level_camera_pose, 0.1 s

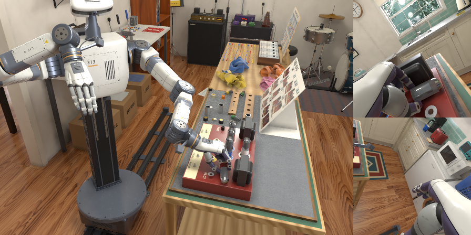R -288 451 844, 0 100 0, 50 0 -86, 96, tips 15 -12 123, 21 106 124, 4 106 125, -13 107 122, -28 104 102. L 185 702 808, 44 87 -20, -87 47 11, 13, tips 15 -26 124, 15 -66 125, 6 -44 68, -10 -40 60, -21 -40 54. Base. Camera 788, 1 51 86, 100 -2 0
R428613461500600500550500414096t500500500i500500500m500500500r500500500l500500500 L546675452544587480413547511013t500500500i500500500m500500500r500500500l500500500 B500500500

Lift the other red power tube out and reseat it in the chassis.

L546672452544587480413547511000t501484496i502514496m500500498r500499498l500499499
